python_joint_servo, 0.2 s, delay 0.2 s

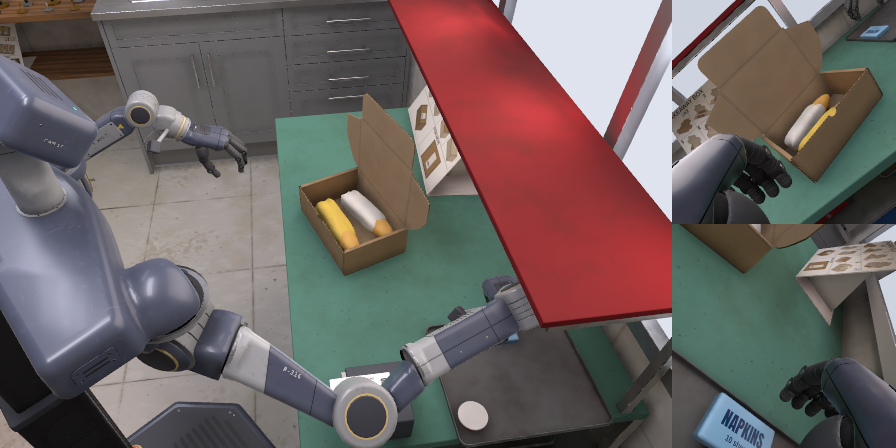R joints 56 73 -59 47 87 -74 -74, 614 -458 98, 19 -14 -97, 63 77 1, 73, tips 14 3 124, 21 90 126, 4 91 126, -12 91 122, -28 93 108. L joints 83 65 -74 118 -96 64 168, 442 220 171, 20 -16 -97, -74 62 -26, 47, tips 15 -16 125, 21 -78 125, 3 -77 125, -12 -78 122, -28 -80 109. Torso joints 582. Base. Camera -21 -685 982, 47 52 -72, 73 -68 -1
right.servo_j([0.980, 1.275, -1.032, 0.817, 1.520, -1.283, -1.295])
right.gripper.move(0.073)
right.move_thumb(0.014, 0.003, 0.124)
right.move_index(0.021, 0.090, 0.126)
right.move_middle(0.004, 0.091, 0.126)
right.move_ring(-0.012, 0.091, 0.122)
right.move_little(-0.028, 0.093, 0.108)
left.servo_j([1.449, 1.133, -1.289, 2.066, -1.681, 1.112, 2.932])
left.gripper.move(0.047)
left.move_thumb(0.015, -0.016, 0.125)
left.move_index(0.021, -0.078, 0.125)
left.move_middle(0.003, -0.077, 0.125)
left.move_ring(-0.012, -0.078, 0.122)
left.move_little(-0.028, -0.080, 0.109)
torso.move(0.582)
base.move(0.000, 0.000, 0.000)

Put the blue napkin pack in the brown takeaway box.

right.servo_j([0.960, 1.290, -1.023, 0.763, 1.533, -1.304, -1.362])
right.move_thumb(0.015, 0.003, 0.125)
right.move_index(0.021, 0.090, 0.125)
left.move_thumb(0.014, -0.016, 0.124)
left.move_middle(0.003, -0.078, 0.125)
